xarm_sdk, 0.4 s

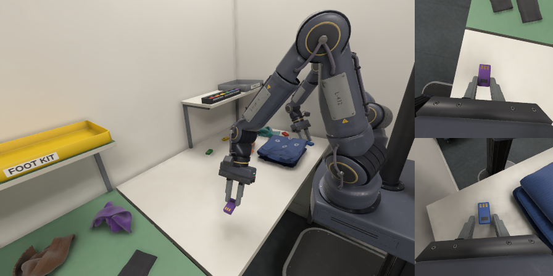R 336 -375 19, -53 22 -82, 39 92 0, 41. L 336 394 113, -4 37 -93, 99 11 0, 27. Base. Camera 36 784 563, 65 -65 -41, -73 -67 -9
right.set_servo_cartesian([335.6, -374.9, 19.2, -179.8, -35.1, 156.8])
right.set_gripper_position(316)
left.set_servo_cartesian([335.5, 393.9, 113.0, -179.7, -21.8, 96.0])
left.set_gripper_position(207)
base.move(0.0, 0.0, 0.0)

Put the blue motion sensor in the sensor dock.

right.set_servo_cartesian([336.2, -375.1, 19.4, -179.8, -35.1, 156.8])
right.set_gripper_position(7)
left.set_servo_cartesian([335.4, 393.9, 113.1, -179.7, -21.8, 96.0])
left.set_gripper_position(0)
